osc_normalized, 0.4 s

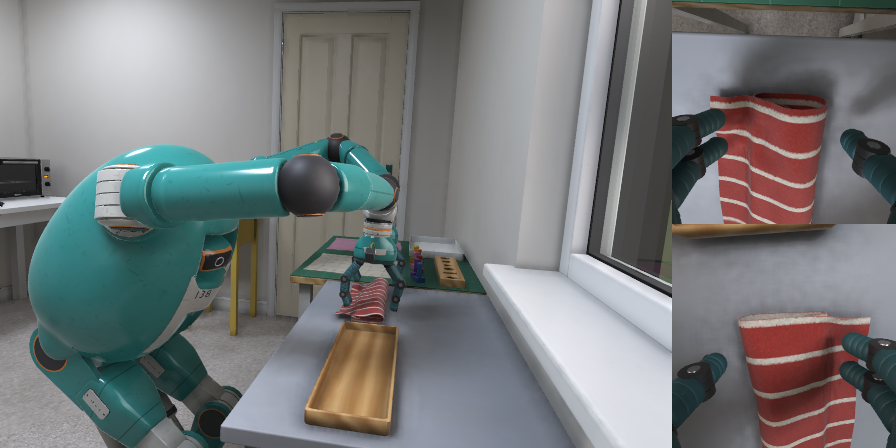R 497 15 39, -3 -1 -100, -100 0 3, 83, tips 0 -51 146, 12 50 147, -12 49 147. L 490 212 40, -3 0 -100, 100 0 -3, 83, tips 0 51 145, 12 -50 147, -12 -50 147. Base. Camera 581 -887 335, -18 97 -14, 98 19 5

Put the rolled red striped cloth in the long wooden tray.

[0.000, 0.003, -0.123, 0.000, 0.000, 0.000, -0.33, 0.000, 0.000, 0.000, 0.000, 0.000, 0.000, 0.000, 0.000, 0.000, -0.003, 0.000, -0.129, 0.000, 0.005, 0.000, -0.32, 0.000, 0.000, 0.000, 0.000, 0.000, 0.000, 0.000, 0.000, 0.000, 0.000, 0.000, 0.000]
